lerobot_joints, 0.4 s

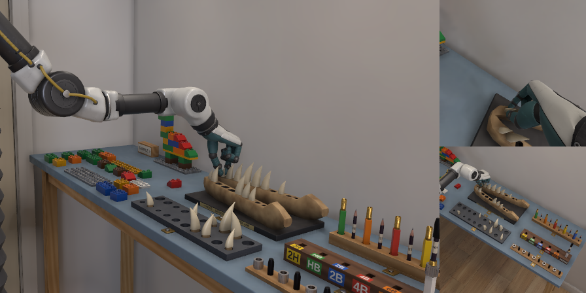R joints 33 9 58 3 -50 6, 633 -327 873, 7 -1 -100, 98 -16 7, 0, tips 15 39 124, 16 56 126, 6 45 63, -10 43 56, -22 41 51. Torso joints 448. Base. Camera -250 -1221 1195, 68 70 -20, 72 -69 4
{"j1.pos": 33.2, "j2.pos": 8.6, "j3.pos": 57.5, "j4.pos": 3.3, "j5.pos": -49.7, "j6.pos": 5.8, "grip.pos": 0, "thumb_x.pos": 14.5, "thumb_y.pos": 38.5, "thumb_z.pos": 123.7, "index_x.pos": 16.1, "index_y.pos": 56.0, "index_z.pos": 125.8, "middle_x.pos": 6.4, "middle_y.pos": 45.4, "middle_z.pos": 63.0, "ring_x.pos": -10.2, "ring_y.pos": 43.2, "ring_z.pos": 56.0, "little_x.pos": -21.9, "little_y.pos": 41.4, "little_z.pos": 51.3, "t1.pos": 447.7, "forward.pos": 0.0, "left.pos": 0.0, "turn_left.pos": 0.0}

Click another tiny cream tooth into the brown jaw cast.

{"j1.pos": 32.0, "j2.pos": 8.6, "j3.pos": 62.7, "j4.pos": 2.2, "j5.pos": -53.6, "j6.pos": 7.6, "grip.pos": 8, "thumb_x.pos": 14.4, "thumb_y.pos": 29.9, "thumb_z.pos": 123.9, "index_x.pos": 15.2, "index_y.pos": 63.8, "index_z.pos": 125.7, "middle_x.pos": 6.5, "middle_y.pos": 43.4, "middle_z.pos": 67.0, "ring_x.pos": -10.2, "ring_y.pos": 41.2, "ring_z.pos": 59.1, "little_x.pos": -21.9, "little_y.pos": 40.4, "little_z.pos": 53.2, "t1.pos": 447.9, "forward.pos": 0.0, "left.pos": 0.0, "turn_left.pos": 0.0}
